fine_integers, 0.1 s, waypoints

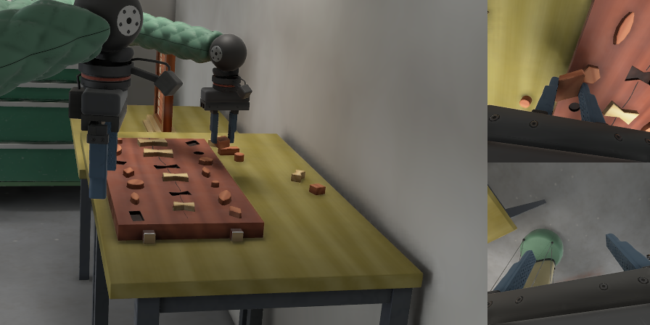R 493 -465 233, 0 0 -100, 0 -100 0, 110. L 682 411 61, 0 0 -100, -96 -28 0, 32. Base. Camera 605 -1499 568, 7 96 -28, 100 -5 8
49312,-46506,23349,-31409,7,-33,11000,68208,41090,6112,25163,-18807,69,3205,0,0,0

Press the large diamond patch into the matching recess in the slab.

49295,-46557,23298,-31430,0,15,11000,64198,49891,5995,24880,-19235,66,2252,35,-27,3
